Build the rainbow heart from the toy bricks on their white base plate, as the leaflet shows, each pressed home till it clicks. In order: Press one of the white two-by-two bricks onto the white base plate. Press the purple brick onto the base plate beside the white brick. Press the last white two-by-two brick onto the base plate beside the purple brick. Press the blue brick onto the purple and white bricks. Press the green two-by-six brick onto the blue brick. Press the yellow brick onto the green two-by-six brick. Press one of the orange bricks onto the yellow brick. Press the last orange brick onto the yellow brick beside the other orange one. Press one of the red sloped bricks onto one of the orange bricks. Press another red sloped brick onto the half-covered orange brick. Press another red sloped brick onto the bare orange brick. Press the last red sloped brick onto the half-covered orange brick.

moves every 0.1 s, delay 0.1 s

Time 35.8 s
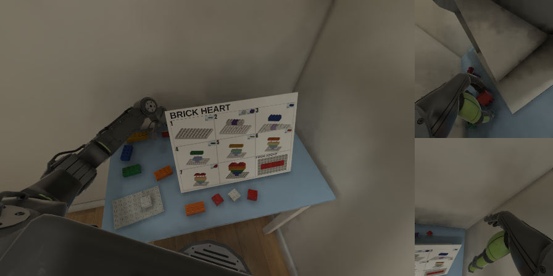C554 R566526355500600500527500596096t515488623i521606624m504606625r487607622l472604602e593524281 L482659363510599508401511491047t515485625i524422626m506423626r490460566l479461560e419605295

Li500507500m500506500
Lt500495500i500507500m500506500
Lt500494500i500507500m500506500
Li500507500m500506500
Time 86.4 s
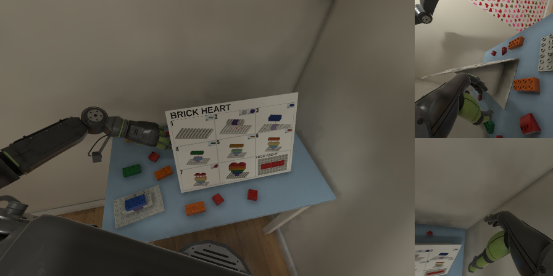C554 R567526355500600500527500596096t515488623i521606624m504606625r487607622l472604602e593524281 L465639346538582543408527529044t515483624i523423626m506424625r490460566l479461559e387589275

L525513552513477493500e527533509
L527512551511480496500
L527508545508487498500
L525505537
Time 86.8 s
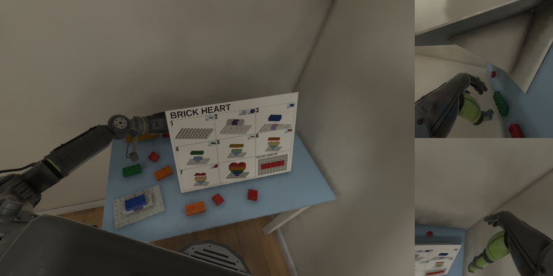C554 R567526355500600500527500596096t515488623i521606624m504606625r487607622l472604602e593524281 L476644369529571564405531507044t515483624i523423626m506424625r490460566l479461559e400601281

L522503528
L517501519
L509500508
hold
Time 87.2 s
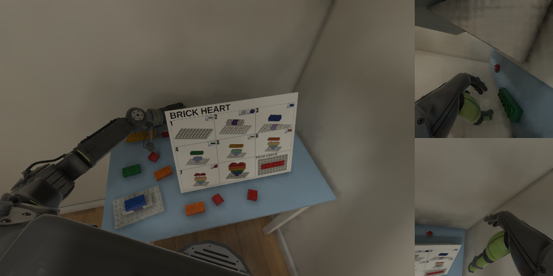C554 R566526355500600500527500596096t515488623i521606624m504606625r487607622l472604602e593524281 L483645378528571565405531507044t515483624i523423626m506424625r490460566l479461559e409604287

hold
L500499499
hold
hold
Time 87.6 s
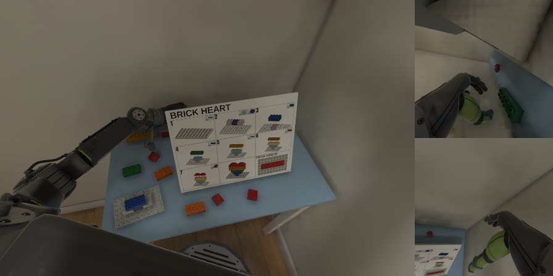C554 R566526355500600500527500596096t515488623i521606624m504606625r487607622l472604602e593524281 L483645379528571565405531507044t515483624i523423626m506424625r490460566l479461559e409604288

hold
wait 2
Lt500488500i500513500m500511501
hold
Lt500488500i500515499m500512500
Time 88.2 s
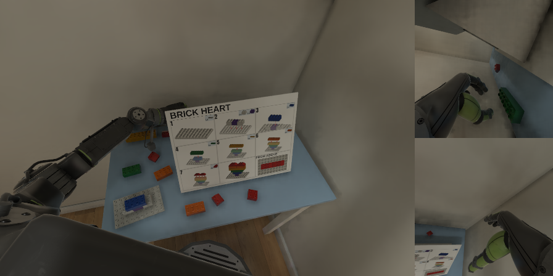C554 R566526355500600500527500596096t515488623i521606624m504606625r487607622l472604602e593524281 L483645379528571565405531507028t515475625i523433626m506432626r490460566l479461559e409604288

Lt500489500m500512499
Lt500496500i500506500m500506500
Lt500496500i500504500m500505500
Lt500498499i500501499m500501499
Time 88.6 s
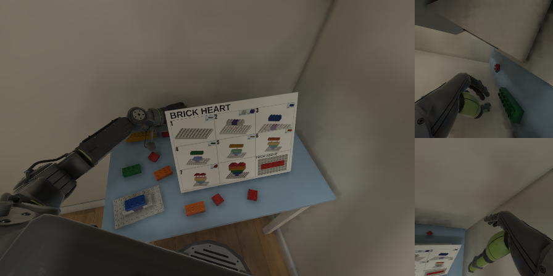C554 R566526355500600500527500596096t515488623i521606624m504606625r487607622l472604602e593524281 L483645379528571565405531507010t515467625i523442626m506441626r490460566l479461559e409604288

Lt501493498i500503499m500504498r500499498l500499499
Lt500498499i500501500m500501499r500499500l500499500
Lt500495499i500503500m500503500r500500499l500500499
Lt500492498i499505499m499504499r500500497l500500497
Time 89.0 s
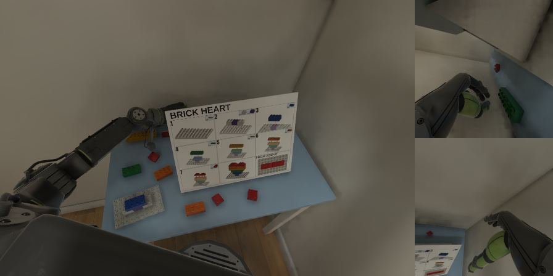C554 R566526355500600500527500596096t515488623i521606624m504606625r487607622l472604602e593524281 L483645379528571565405531507003t515462623i523444625m506444624r490459566l479461559e409604288

Lt501491497i499505498m499505498l501500497
L501503499t500504502i500498501m500498501r500500502l500500502
L501512499r500500502l500500502
L502517498i501497501
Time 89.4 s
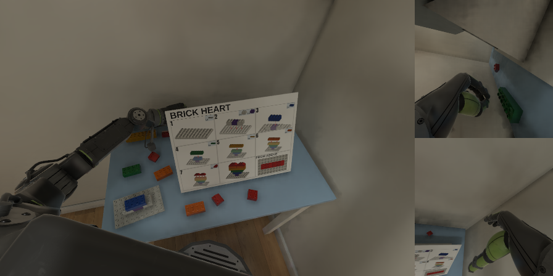C554 R566526355500600500527500596096t515488623i521606624m504606625r487607622l472604602e593524281 L483648379528571565405531507001t515461624i523445625m506445625r490460565l479461559e411606287

L501516499r500500501l500500501
L501512499
L500508498
L500505498
